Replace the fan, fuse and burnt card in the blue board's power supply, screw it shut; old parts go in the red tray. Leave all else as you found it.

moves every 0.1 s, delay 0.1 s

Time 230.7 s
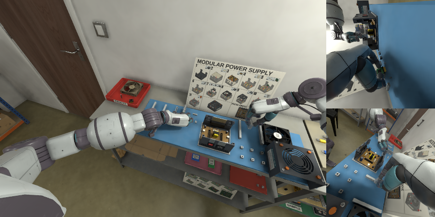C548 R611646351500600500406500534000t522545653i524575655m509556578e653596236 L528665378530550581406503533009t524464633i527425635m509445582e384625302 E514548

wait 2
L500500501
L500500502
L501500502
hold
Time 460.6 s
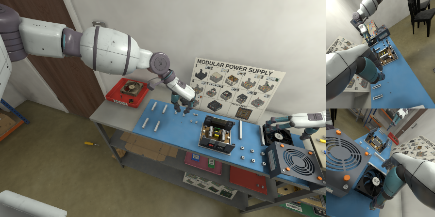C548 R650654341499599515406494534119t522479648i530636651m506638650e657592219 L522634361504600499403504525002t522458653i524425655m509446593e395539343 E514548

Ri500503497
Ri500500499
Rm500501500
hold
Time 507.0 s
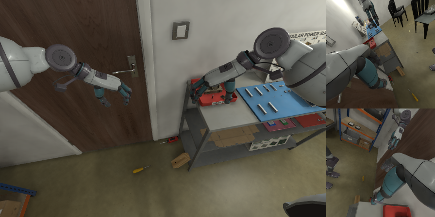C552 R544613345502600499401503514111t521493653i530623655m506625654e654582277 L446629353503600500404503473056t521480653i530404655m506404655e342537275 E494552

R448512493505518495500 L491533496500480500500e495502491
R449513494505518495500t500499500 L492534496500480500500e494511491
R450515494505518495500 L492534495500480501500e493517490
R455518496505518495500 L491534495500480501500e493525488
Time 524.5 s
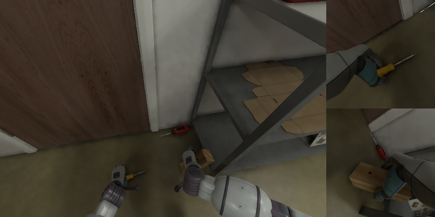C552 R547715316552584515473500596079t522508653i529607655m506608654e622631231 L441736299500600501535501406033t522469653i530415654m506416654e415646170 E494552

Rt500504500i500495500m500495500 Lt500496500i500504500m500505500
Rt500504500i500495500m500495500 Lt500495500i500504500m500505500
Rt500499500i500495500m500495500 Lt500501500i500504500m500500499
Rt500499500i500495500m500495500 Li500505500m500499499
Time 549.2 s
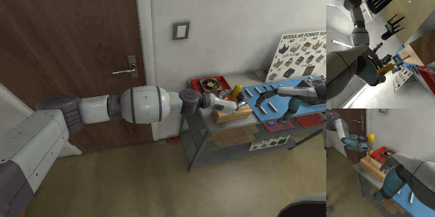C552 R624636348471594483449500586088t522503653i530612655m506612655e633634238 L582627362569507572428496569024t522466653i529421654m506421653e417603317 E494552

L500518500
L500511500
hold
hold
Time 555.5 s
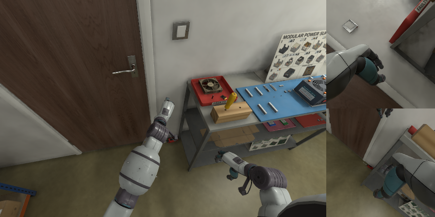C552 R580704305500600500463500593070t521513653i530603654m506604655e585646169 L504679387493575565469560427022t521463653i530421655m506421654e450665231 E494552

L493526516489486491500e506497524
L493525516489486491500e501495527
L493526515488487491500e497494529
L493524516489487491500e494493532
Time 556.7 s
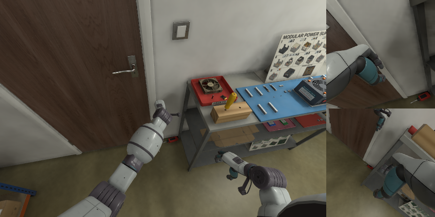C552 R580704305500600500463500593070t521513653i530603654m506604655e585646169 L496708402499596526526526407022t521463653i530421655m506421654e447656262 E494552

L500499501500500500500
hold
hold
R500502499e504499499 L500504499
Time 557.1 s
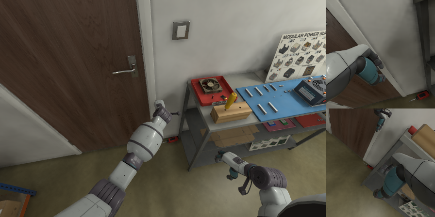C552 R580704305500600500463500593070t521513653i530603654m506604655e585646169 L496709403500597525528524407022t521463653i530421655m506421654e446656263 E494552

R501506498499500500500e511498498 L500509497499500500500
R501512497e517498498 L500515496e499513498
R500516497e518501498 L501517497e494518501
R500519497499500500500e518504498 L501522497e489523504
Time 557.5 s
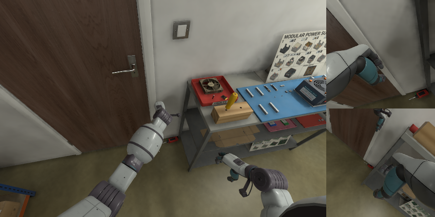C551 R581705301500600499463501593070t521513653i530603654m506604655e591642165 L496711399500597524528523407022t521463653i530421655m506421654e446658260 E494552

R500521499e517508500 L500523499500500500500e487525507
R500524500e517509501 L499525501e492527505
R500527500e515511501 L500526501e497528502
R500524501e513512501 L500523501e499528501
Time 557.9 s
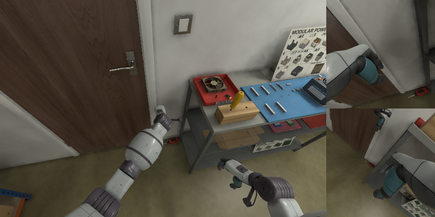C552 R582704292501600498463502593070t521513653i530603654m506604655e598635158 L497711390500597523528523407022t521463653i530421655m506421654e443658254 E494552

R500522501e511513501 L499520501e496526502
R500520501e510513501 L499518501e494525504
R500520501e509513501 L499519501e492524505
R500520501e509514501 L500520501e492523506
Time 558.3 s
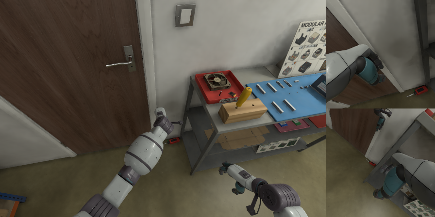C552 R582703288500600498463502593070t521513653i530603654m506604655e602630154 L497709386500597524528523407022t521463653i530421655m506421654e442656251 E494552

R500520501e508514501 L501519501e492523506
R500520501e508514501 L501520501e495523504
R500520501e507514501 L500520501e497523502
R500521500501500500500e507514501 L499520500e499523500
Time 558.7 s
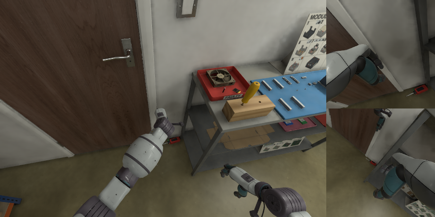C552 R583700284500600498463502593070t521513653i530603654m506604655e606626151 L498707382500597524528523407022t521463653i530421655m506421654e440657249 E494552

R500520500e507514501 L499518501e499523500
R500521501e507515502 L500520501e500523500
R499521501e507516502 L500520501e500523500
R499522501e507516502 L500522500e500523500
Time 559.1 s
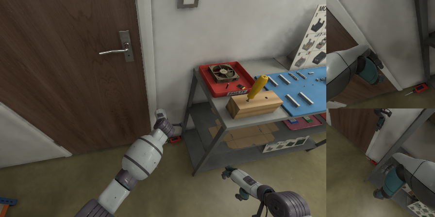C552 R583699282501600499463501593070t521513653i530603654m506604655e609623149 L498705380500597524528523407022t521463653i530421655m506421654e440656246 E494552

R500522501e507515502 L500522501e500523500
R500521501e506515502 L500522501501500500500e500522500
R500522500e506515502 L500521501e500521500
R500521500e506514502 L500520500e500521500
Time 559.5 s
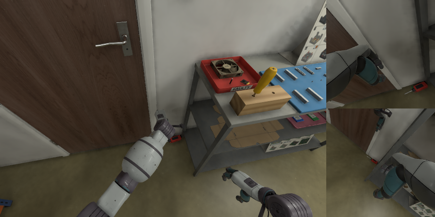C552 R583699280500600499463501593070t521513653i530603654m506604655e612620148 L498705378500597524528523407022t521463653i530421655m506421654e440656244 E494552

R500521500e506514502 L500521500e500521500
R500521501e506514502 L500521501e500521500
R500521501e506514503 L499521501e500521500
R500520501e506514503 L500519501e500521500
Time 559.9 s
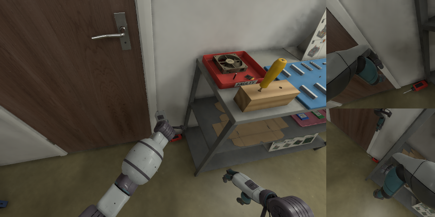C552 R583699278500600499463501593070t521513653i530603654m506604655e615617147 L498705376500597524528523407022t521463653i530421655m506421654e440656242 E494552

R500521500e506514502 L500520500e500521500
R500521500e506514502 L500520500e500522500
R500522501e507514503 L500522500e500523500
R500522501e508514504 L500522501e500523500
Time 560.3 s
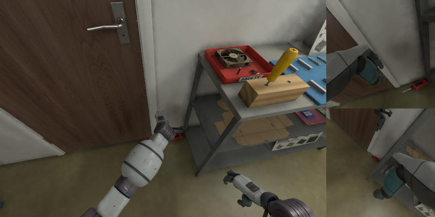C552 R583699276501600499463501593070t521513653i530603654m506604655e617613146 L498704374500597524528523407022t521463653i530421655m506421654e441655240 E494552

R500521501501500500500e508513504 L500521501e498523502
R500517501e508512503 L500517501e492522505
R500512501e508509503 L500512501e486517509
R500508501e509504504 L500507501501500500500e486509509
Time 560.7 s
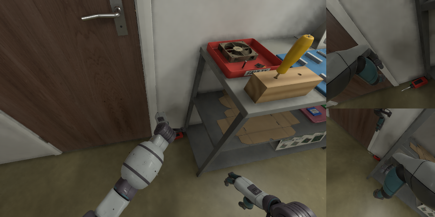C552 R583697274500600500463500593070t521513653i530603654m506604655e621609145 L499702371500597524528524407022t521463653i530421655m506421654e438655239 E494552

Re508499504 L500503501e492502506
hold
L500500500
hold
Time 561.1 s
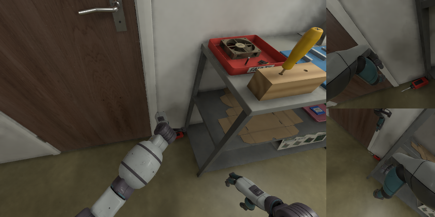C552 R584696273501600500463500593070t521513653i530603654m506604655e623607145 L499701371500597525528524407022t521463653i530421655m506421654e436653240 E494552

hold
hold
R500503500 L500504499
R500507499e506501503 L500509499e500507500
R500513499e510504505 L500515499e500515500
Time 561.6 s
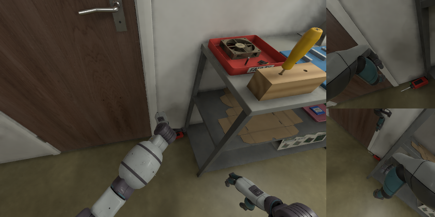C551 R584696273501600500463500593070t521513653i530603654m506604655e624606145 L499702371500597525528524407022t521463653i530421655m506421654e436653240 E494552

R500518499e510509505 L500520499499500500500e499522500
R500523500e507513505 L500523500e500525500
R500527499e506516506 L500528500e500526500
R500530499e505517506 L500530499e501526499
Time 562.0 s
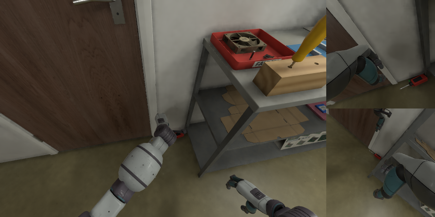C552 R584696270501600500463500593070t521513653i530603654m506604655e627601144 L499702368500597524528523407022t521463653i530421655m506421654e437653237 E494552

R500527500499500501500e504517505 L500527499e500526499
R500523500e503517505 L500523500e500526500
R500521500500500500500e503516504 L500522501e499526501
R500521500e503515503 L500522500e499526501
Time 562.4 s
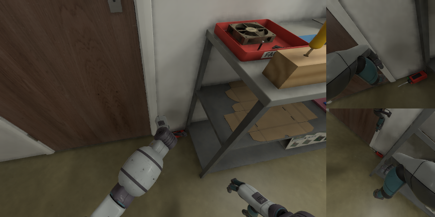C552 R584695266500600499463501593070t521513653i530603654m506604655e629598143 L499701364500597524528523407022t521463653i530421655m506421654e437653233 E494552

R500522500e503516504 L500522500e499526501
R500521500e503516503 L500521500e499526501
R500522500e502516503 L500522501e499526501
R500522501e502516504 L500522500e499526501
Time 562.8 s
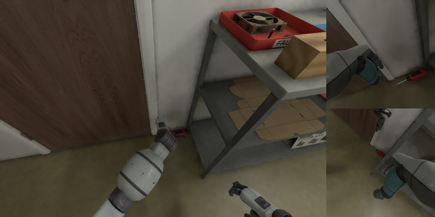C552 R584693262500600499463501593070t521513653i530603654m506604655e631593141 L500699360500597524528523407022t521463653i530421655m506421654e437653230 E494552

R500521501e502516504 L500521500e499526501
R500521501e502516503 L500521500e499526501
R500521500e501516503 L500521501e499525501
R500521500e501515503 L500521501e499524501
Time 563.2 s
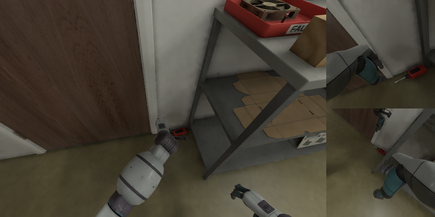C552 R585692259500600499463501593070t521513653i530603654m506604655e632589139 L500698357500597524528523407022t521463653i530421655m506421654e436653227 E494552

R500521500e501515503 L500520501e499523501
R500521500e501515504 L500520501e499523501
R500522501e501515504 L500520501e499522501
R500520501e501514504 L500519501e499521501
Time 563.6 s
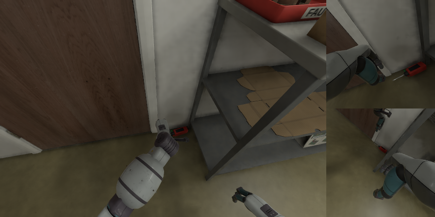C552 R585691256500600499463501593070t521513653i530603654m506604655e632586137 L500696354500597524528523407022t521463653i530421655m506421654e436653224 E494552

R500520501501500500500e502514504 L500519501e499519501
R500517500e502512503 L500517500501500500500e499518500
R500514500e502510503 L500513500e498515500
R500509500e502506503 L500508500e499509500
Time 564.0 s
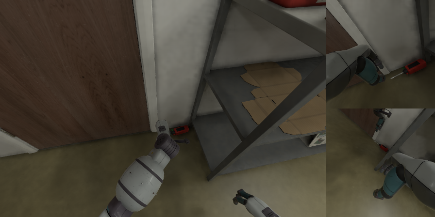C552 R585691255500600500463500593070t521513653i530603654m506604655e633584136 L500696352500597525528524407022t521463653i530421655m506421654e436653223 E494552

Re502502502
hold
hold
L503511506499500501500
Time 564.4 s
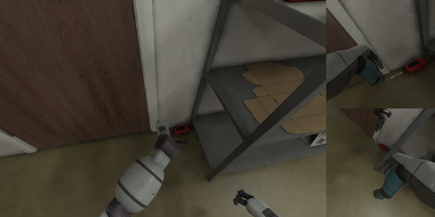C552 R585691255500600500463500593070t521513653i530603654m506604655e634583137 L500696352500597525528524407022t521463653i530421655m506421654e436653223 E494552

L506522513498499501500
L510533521497499502500
L512539525497499502500e523494528
L513542526497499502500e524492531
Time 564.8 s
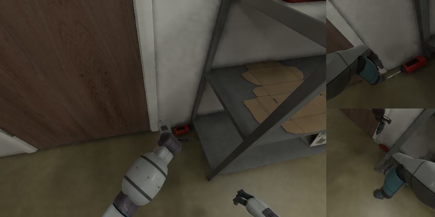C552 R585691255500600500463500593070t521513653i530603654m506604655e634583137 L504708360497598522529521407022t521463653i530421655m506421654e444652230 E494552

L511540524497498502500e524492530
L508533518498499502500
L506526513
L503522508500500500500
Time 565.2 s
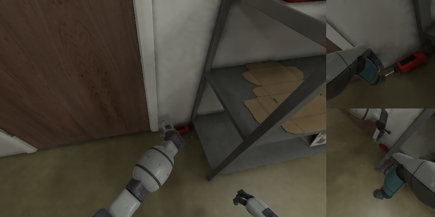C552 R585691255500600500463500593070t521513653i530603654m506604655e634583137 L507722368494598518529519406022t521463653i530421655m506421654e452649241 E494552

L501519506e501494515
L500519504e495494517
L499518505500500500500e497494515
L499519503e502496510
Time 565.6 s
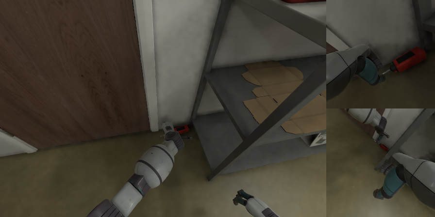C552 R585691255500600500463500593070t521513653i530603654m506604655e634583137 L508729370494598518530519406022t521463653i530421655m506421654e452647245 E494552

L499515503
L499510501
hold
hold
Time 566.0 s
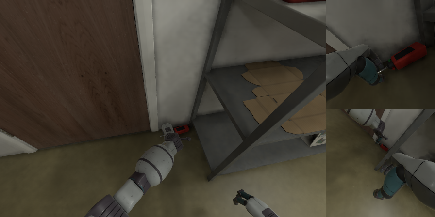C552 R585691255500600500463500593070t521513653i530603654m506604655e634583137 L507735371494598518530519406022t521463653i530421655m506421654e454646248 E494552

hold
L500500500
hold
Lt500498500i500502500m500502500
Lt500495500i500505500m500505500
Lt500495500i500505500
Lt500495500i500505500m500505500
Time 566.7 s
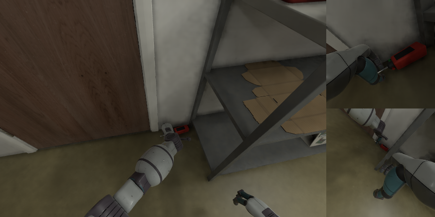C552 R585691255500600500463500593070t521513653i530603654m506604655e634583137 L507734371494598518530519406014t521459653i530425655m506425655e454646248 E494552

Lt500496500i500505500m500505500
Lt500496500i500503500m500505500
Lt500496500i500500499m500499500
Lt500495500i500499500
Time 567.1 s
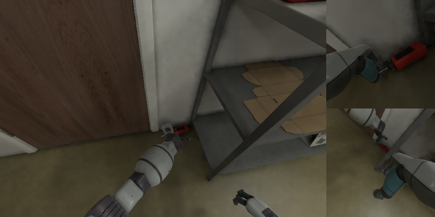C552 R585691255500600500463500593070t521513653i530603654m506604655e634583137 L507734371494598518530519406005t522455653i530429655m506429655e454646248 E494552

Lt500495500
Lt500498499i500501500m500502500
Lt501493497i500506498m500505499
Lt501487495i500510497m500507498
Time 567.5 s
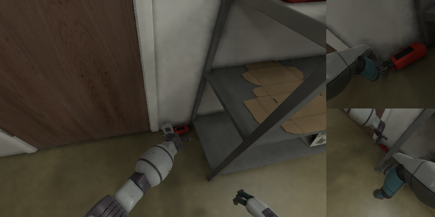C552 R585691255500600500463500593070t521513653i530603654m506604655e634583137 L507734371494598518530519406003t522452653i530428655m506428655e454646248 E494552

Lt501485494i500510496m500506497
hold
hold
Lt501486495
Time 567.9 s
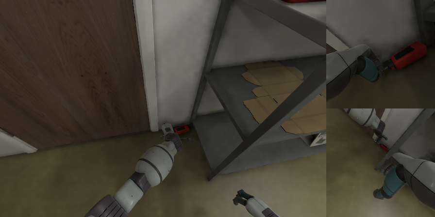C552 R585691255500600500463500593070t521513653i530603654m506604655e634583137 L507735371494598518530519406001t522451652i530430654m506430654e454646248 E494552

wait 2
L493499497500499500500
L485499494500498500500
L480501490500497500500
L481500488500496500500
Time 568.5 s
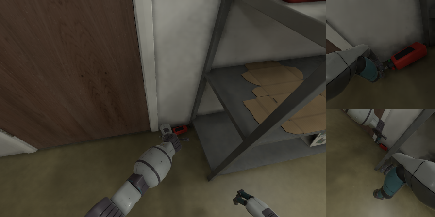C552 R585691255500600500463500593070t521513653i530603654m506604655e634583137 L502734368494598518532519407001t522451652i530430654m506430654e450647245 E494552

L482500484500492500500
L482500479500488500500
L482500473500484500500
L483500469500481501500e505507477
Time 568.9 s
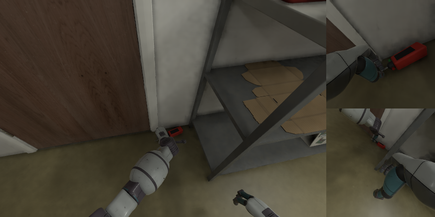C552 R585691255500600500463500593070t521513653i530603654m506604655e634583137 L495734360492598517546518413001t522451652i530430654m506430654e449650237 E494552

L485500467500481501500
L485500466500482501500
L485501465499484501500e496504482
L485500466499485501500e490503486
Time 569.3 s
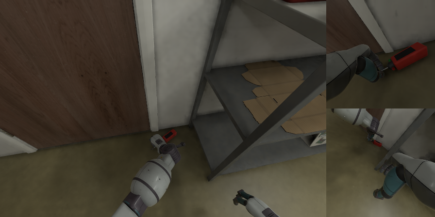C552 R585691255500600500463500593070t521513653i530603654m506604655e634583137 L488734346488598514566518427001t522451652i530430654m506430654e449652227 E494552

L484500467500488501500e490503482
L484501467500491501500e492504475
L481500469500495501500e487504474
L478500472e480503474
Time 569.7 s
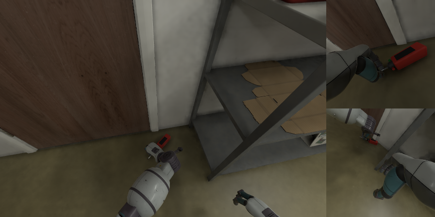C552 R585691255500600500463500593070t521513653i530603654m506604655e634583137 L481734333486598513575519437001t522451652i530430654m506430654e444654218 E494552

L475500475499502500500
L472500478499505500500
L469500480500509500500
L468500483500511500500
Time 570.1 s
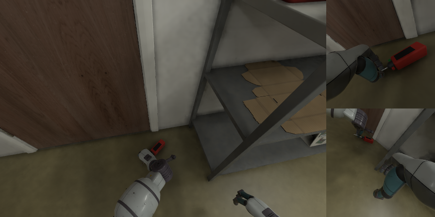C552 R585691255500600500463500593070t521513653i530603654m506604655e634583137 L470734324487598513571519432001t522451652i530430654m506430654e432654207 E494552

L466500486500513500500e458493475
L466500488500512500500e458491478
L470500490500510500500
L477500492500507500500
